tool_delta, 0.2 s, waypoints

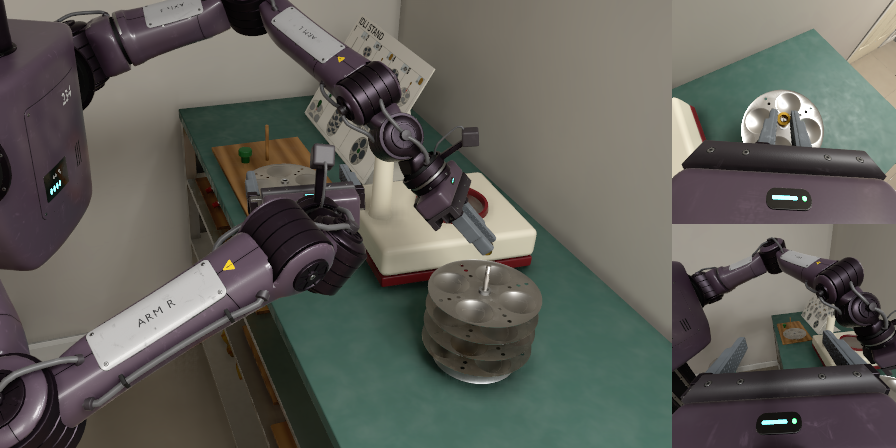R -30 470 877, -18 9 98, 98 -2 18, 110. L 248 618 973, 69 69 -21, -29 0 -96, 17. Base. Camera 837, 2 52 85, 100 -4 0

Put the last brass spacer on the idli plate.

R500500500 L500504511499500501483 B500500500
